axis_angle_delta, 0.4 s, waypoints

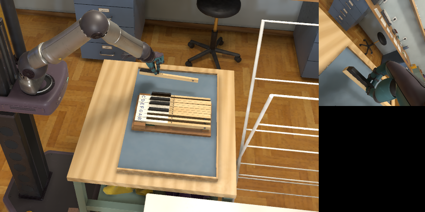R 522 302 122, 28 -2 -96, 7 100 0, 6, tips 15 37 124, 25 57 125, 5 57 125, -10 42 56, -22 41 51. Base. Camera 685 -1218 1456, -6 69 -72, 99 11 2

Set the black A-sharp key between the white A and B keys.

position: 3.9 -13.8 -0.5; rotation: 0.52 -0.52 0.68 3.0; gripper: 0.0; thumb: 0.3 2.4 -1.0; index: -0.3 -1.2 -0.5; middle: 0.0 -1.1 -0.5; ring: 0.0 0.0 0.0; little: 0.0 0.0 0.0
